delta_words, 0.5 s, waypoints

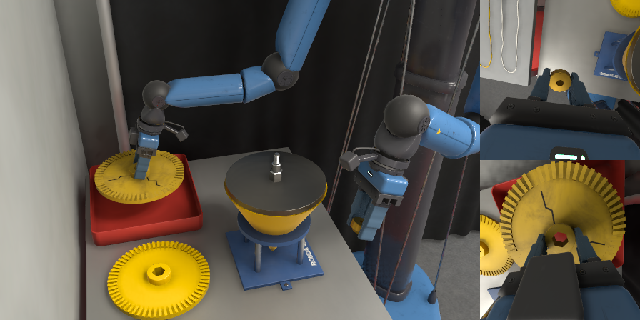R -274 814 1157, -30 95 -6, -20 0 98, 55. L 227 653 736, -27 94 -21, -24 15 96, 37. Base. Camera 941, 0 56 83, 100 0 0

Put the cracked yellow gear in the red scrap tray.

R right 1 down 19 away 1 tipaway 0 close 10 L right 1 down 20 tipaway 0 close 10 B500500500
